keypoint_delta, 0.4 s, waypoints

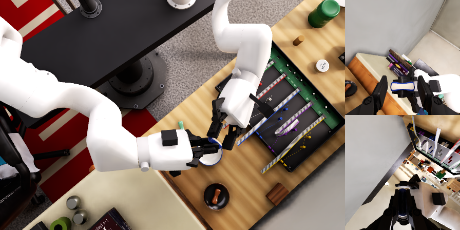R 91 692 1, 99 11 10, -15 63 76, 13. L 126 680 26, -42 -19 -89, -63 -65 43, 60. Camera 928, 0 99 12, 100 0 0

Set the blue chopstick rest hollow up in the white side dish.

R497500498498508512502492492 L504499508481486511519524489
